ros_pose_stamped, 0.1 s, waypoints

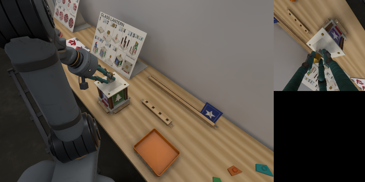R 552 103 987, 48 -33 -81, -66 46 -59, 31. Base. Camera 81 -139 1490, 64 14 -76, 24 -97 2
pose: {position: {x: 0.5521, y: 0.1033, z: 0.9867}, orientation: {x: -0.440, y: 0.844, z: -0.273, w: 0.143}}
gripper: {position: 0.0313}
base: {forward: 0.0000, left: 0.0000, turn_left: 0.000}

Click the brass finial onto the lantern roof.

pose: {position: {x: 0.5537, y: 0.1018, z: 0.9782}, orientation: {x: -0.442, y: 0.845, z: -0.267, w: 0.140}}
gripper: {position: 0.0010}
base: {forward: -0.0002, left: 0.0000, turn_left: 0.000}
